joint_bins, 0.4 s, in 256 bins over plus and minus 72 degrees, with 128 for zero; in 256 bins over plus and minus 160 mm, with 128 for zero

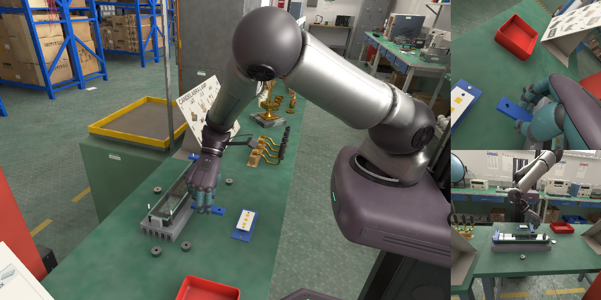R joints -34 64 -53 108 -90 -83 24, 450 67 888, 1 2 -100, 1 100 2, 17, tips 15 29 125, 24 61 126, 7 62 125, -10 43 56, -22 42 51. Torso joints 751. Base. Camera 258 587 1376, 24 -84 -49, -95 -30 4

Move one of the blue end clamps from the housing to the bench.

132 137 133 125 134 130 122 6 128 128 128 128 128 128 128 128 128 128 128 128 128 128 128 128 128 128 128
